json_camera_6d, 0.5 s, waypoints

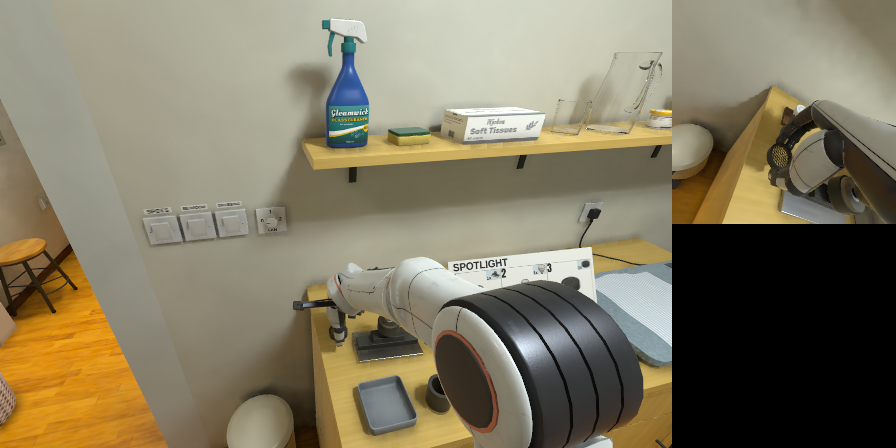R 7 294 857, 1 88 47, -4 -47 88, 44, tips 22 32 177, 33 98 178, 9 98 178, -14 60 79, -31 59 72. Base. Camera 1599, 0 -88 -48
{"arm": {"position": [0.007, 0.294, 0.857], "rotation": [-0.999, 0.026, -0.035, -0.043, -0.471, 0.881], "gripper": 0.044, "thumb": [0.022, 0.032, 0.177], "index": [0.033, 0.098, 0.178], "middle": [0.009, 0.098, 0.178], "ring": [-0.014, 0.060, 0.079], "little": [-0.031, 0.059, 0.072]}, "base": [0.000, 0.000, 0.000]}

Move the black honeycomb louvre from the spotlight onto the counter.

{"arm": {"position": [0.008, 0.314, 0.867], "rotation": [-0.999, 0.022, -0.036, -0.042, -0.476, 0.878], "gripper": 0.030, "thumb": [0.022, 0.044, 0.174], "index": [0.033, 0.092, 0.177], "middle": [0.009, 0.092, 0.176], "ring": [-0.014, 0.061, 0.079], "little": [-0.030, 0.059, 0.073]}, "base": [0.000, 0.000, 0.000]}
